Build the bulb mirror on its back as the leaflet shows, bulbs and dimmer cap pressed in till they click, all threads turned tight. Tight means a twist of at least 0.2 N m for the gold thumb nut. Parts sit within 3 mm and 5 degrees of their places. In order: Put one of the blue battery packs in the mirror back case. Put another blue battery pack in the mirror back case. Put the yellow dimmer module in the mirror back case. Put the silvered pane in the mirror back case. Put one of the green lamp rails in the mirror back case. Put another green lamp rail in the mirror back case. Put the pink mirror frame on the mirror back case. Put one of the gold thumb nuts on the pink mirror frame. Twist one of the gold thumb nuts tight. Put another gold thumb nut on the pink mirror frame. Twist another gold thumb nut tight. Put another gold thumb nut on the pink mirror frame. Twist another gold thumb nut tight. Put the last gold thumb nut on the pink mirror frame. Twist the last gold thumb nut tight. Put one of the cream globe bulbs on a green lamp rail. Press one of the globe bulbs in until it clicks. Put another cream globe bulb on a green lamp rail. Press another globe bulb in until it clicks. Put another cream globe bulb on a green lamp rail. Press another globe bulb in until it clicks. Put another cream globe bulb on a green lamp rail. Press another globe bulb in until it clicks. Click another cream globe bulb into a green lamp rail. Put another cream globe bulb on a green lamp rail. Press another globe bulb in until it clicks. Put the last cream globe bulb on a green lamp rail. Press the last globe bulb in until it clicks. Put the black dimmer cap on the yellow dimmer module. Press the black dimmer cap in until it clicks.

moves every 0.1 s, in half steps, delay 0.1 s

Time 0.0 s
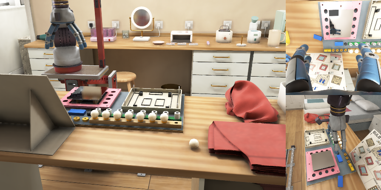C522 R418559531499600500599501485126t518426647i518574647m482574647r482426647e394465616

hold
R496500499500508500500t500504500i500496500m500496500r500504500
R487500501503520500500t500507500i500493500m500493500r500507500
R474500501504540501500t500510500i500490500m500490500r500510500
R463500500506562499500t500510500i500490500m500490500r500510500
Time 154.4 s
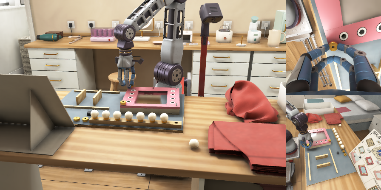C522 R478615567500600501458501409018t518483647i518517646m482506642r482494642e542511622

R512500514500618500500t500512495i500483493m500496498r500504498
R515500511500616500500
R517500507502616501500i500484494
R519500504502618501500
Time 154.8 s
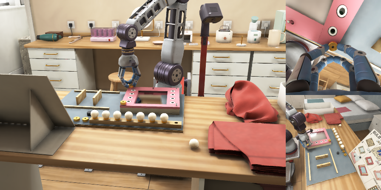C522 R481615570500600501404500474018t518483647i518517646m482506642r482494643e545511625

R520500500500618500500t500514495i500483494m500495498r500505498
R518500496500618500500m500494498
R516500492500618500500i500483493
R514500488502616501500m500495498
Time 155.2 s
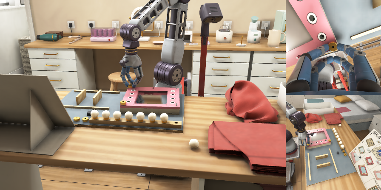C522 R485615569500600501425500566018t518482647i518516646m482506643r482494643e547512628

R512500484502616501500t501513495i499485494m500496498
R508500481500618500500m500497498r500504498
R503500482500616500500t501512496i499486495m500497499r500503499
R500500483500610500500m500498499
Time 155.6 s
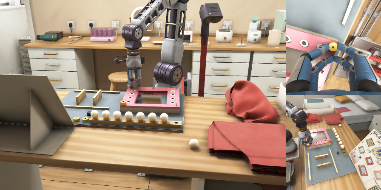C522 R487615565500600501491499600018t519483647i518517647m482506643r482494643e545512628

R496500485500598500500
R497500490500562500500t500511496r500502499
Rt500510496i500487495m500499499
Rr500501499
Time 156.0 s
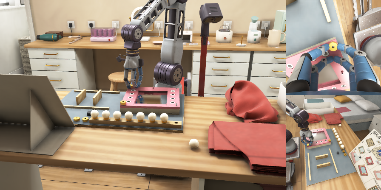C522 R486615563500600501546499589018t519483647i518517647m482507643r482493643e543511626

Rt500509497i500488496m500499500r500500499
Rt500507498i500491497m500499500r500501500
R502500501500496500500t500502499i500497499m500499500r500501500
R500500503500482500500t500499500i500501500m500501500r500501500
R503500510500442500500r500499500
